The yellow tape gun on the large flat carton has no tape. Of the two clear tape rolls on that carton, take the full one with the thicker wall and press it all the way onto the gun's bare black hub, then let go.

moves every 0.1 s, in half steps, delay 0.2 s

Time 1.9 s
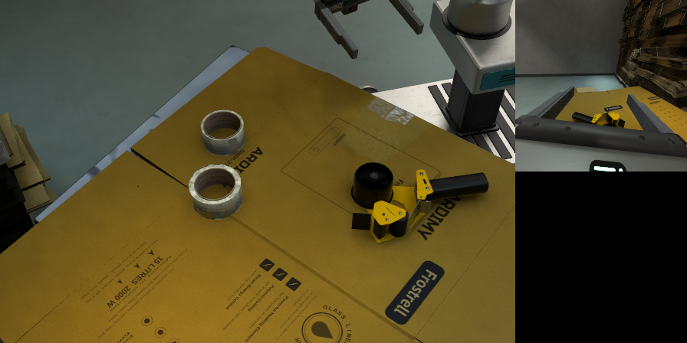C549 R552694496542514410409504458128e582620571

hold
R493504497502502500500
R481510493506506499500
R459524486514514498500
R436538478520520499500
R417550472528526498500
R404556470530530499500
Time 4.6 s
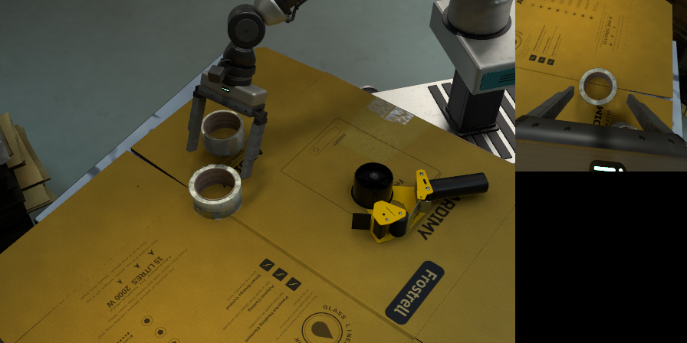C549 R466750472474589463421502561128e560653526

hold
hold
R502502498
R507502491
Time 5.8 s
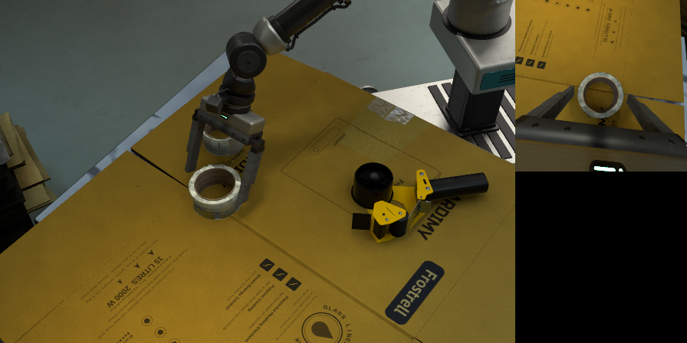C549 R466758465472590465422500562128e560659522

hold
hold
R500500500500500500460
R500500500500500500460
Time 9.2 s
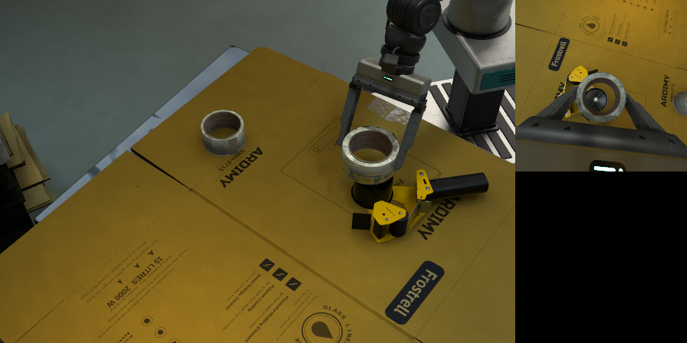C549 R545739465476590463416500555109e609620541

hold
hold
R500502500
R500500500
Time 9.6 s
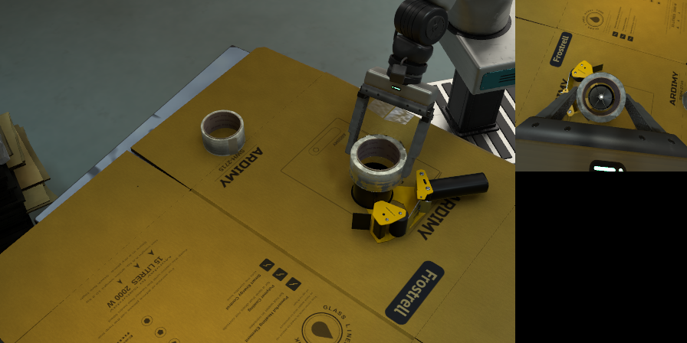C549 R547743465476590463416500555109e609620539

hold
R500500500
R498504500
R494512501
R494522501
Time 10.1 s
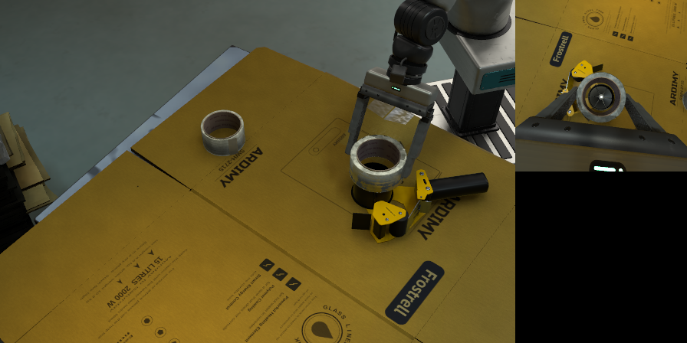C549 R546743465476590463416500555109e608621539

R496528501
R498536500
R500540500
R500544500
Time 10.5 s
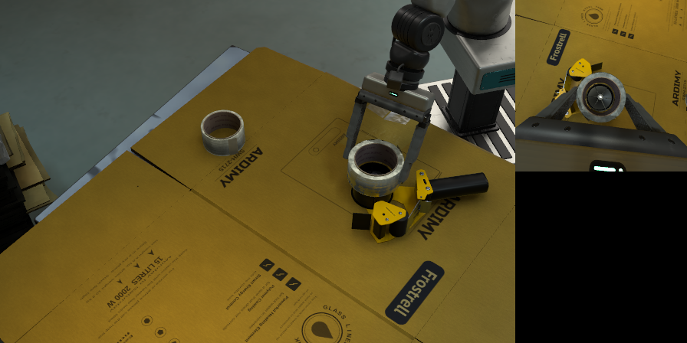C549 R546748465476590463416500555109e606622537

R500548502
R500550500
R500548500
R500548500
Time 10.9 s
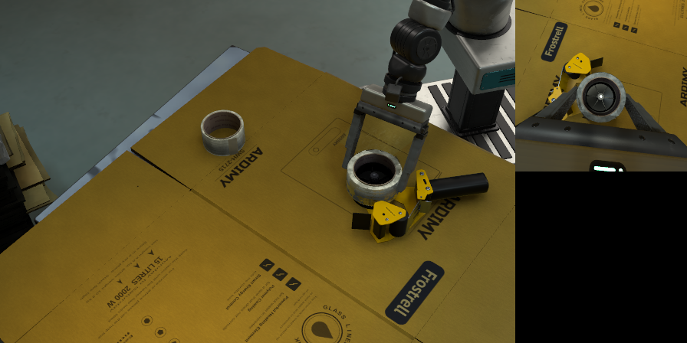C549 R545756465476590463416500555109e600625534

R500546500
R501544504
R501550504
R503552506
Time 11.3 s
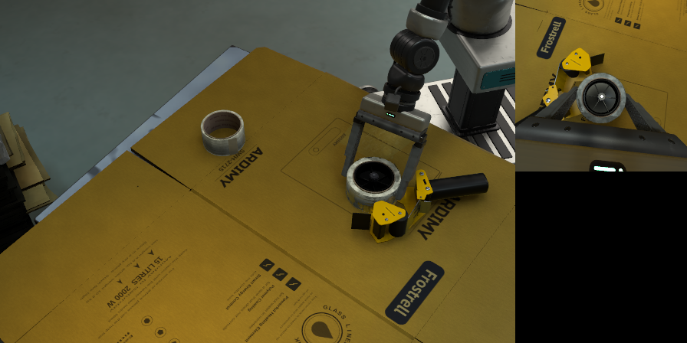C549 R545759464475589461416500555109e595626533

hold
R497504496500500500500
hold
hold
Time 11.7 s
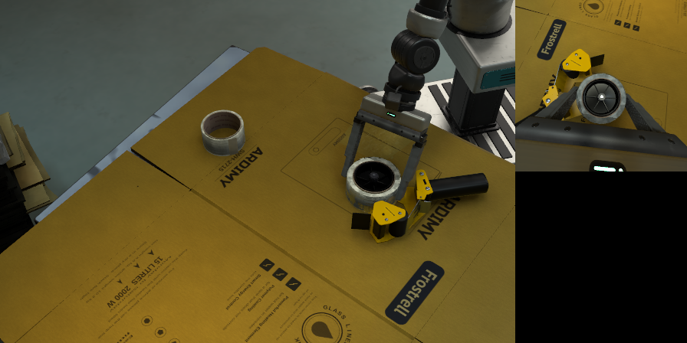C549 R545759464474588460416500555109e594626534

hold
hold
R500502500
R500500500
R500500500502500500512
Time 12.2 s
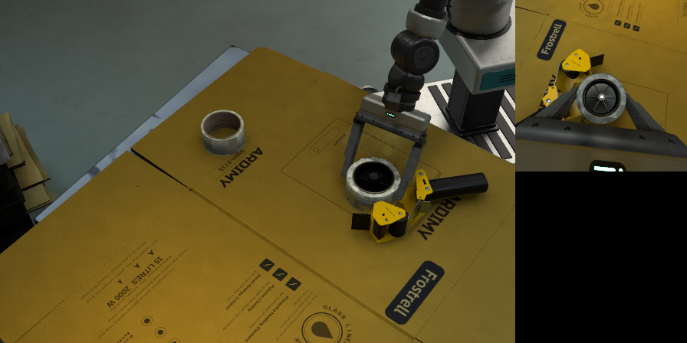C549 R545759464474588460416500555109e594626534

hold
hold
hold
R500498500
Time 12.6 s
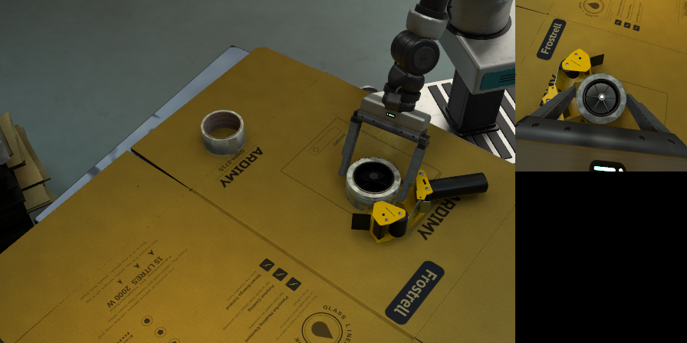C549 R545759464474588461416500554121e595626534

R500488500
R500472500
R503444504
R505418509500500500508
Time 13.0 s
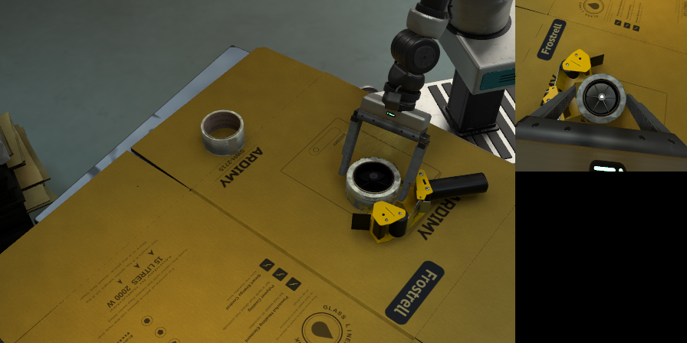C549 R545758464474588461416500555121e597625534

R513404518
R516406528
R516428528
R512452523
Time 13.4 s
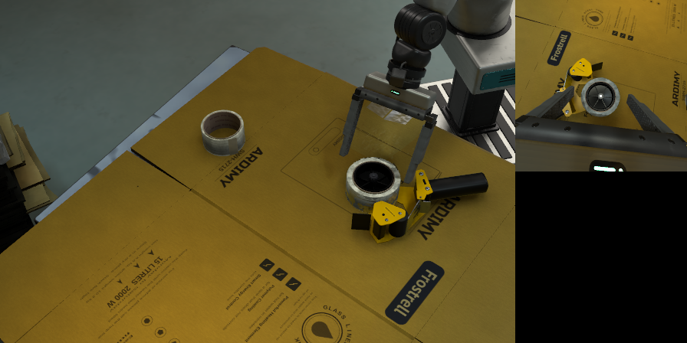C549 R547742467474588460416500554128e609619542

R506478511
R503492504
hold
hold
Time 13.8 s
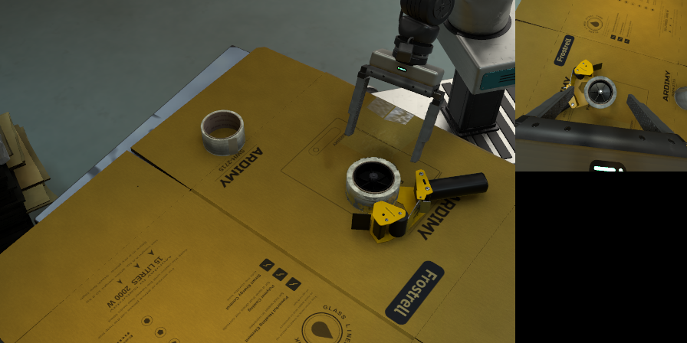C549 R548736469474588461416500555128e612617548

R500500500
hold
hold
hold
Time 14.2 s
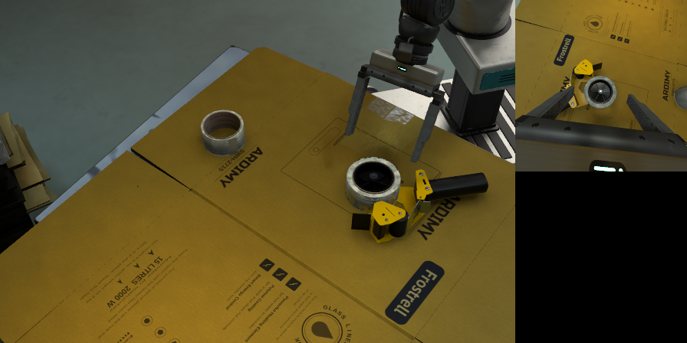C549 R549736469474588461416500555128e612617548

hold
hold
hold
hold
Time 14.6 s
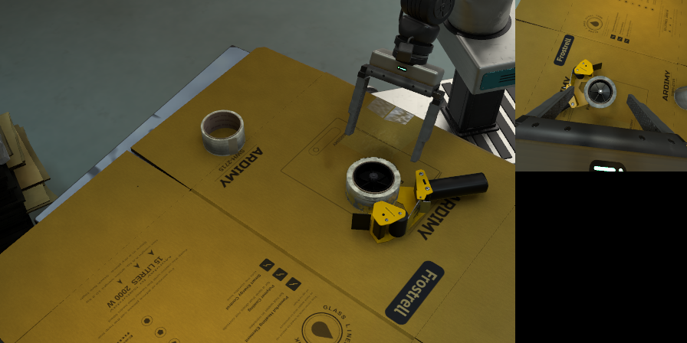C549 R549736469474588461416500555128e612617548

done
